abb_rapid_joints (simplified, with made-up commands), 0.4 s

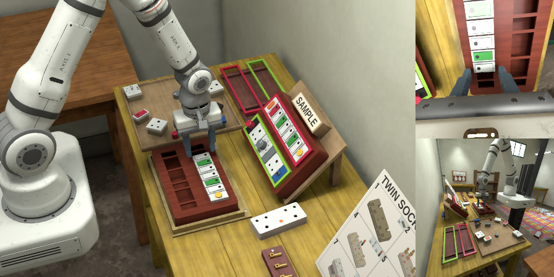R joints -15 31 128 0 21 104, 458 104 79, 1 0 -100, -100 -1 -1, 50. Torso joints 537. Base. Camera 177 -1162 1225, 18 74 -65, 96 -28 -6
MoveAbsJ [-14.6,30.6,127.5,0.0,21.4,103.9], v10, fine, tool0;
g_MoveTo 50.2;
Set_torso [536.6];
Set_base [0.0,0.0,0.0];

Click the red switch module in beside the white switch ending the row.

MoveAbsJ [-27.7,29.2,128.0,0.2,22.8,107.7], v300, fine, tool0;
g_MoveTo 59.1;
Set_base [0.1,0.0,0.0];
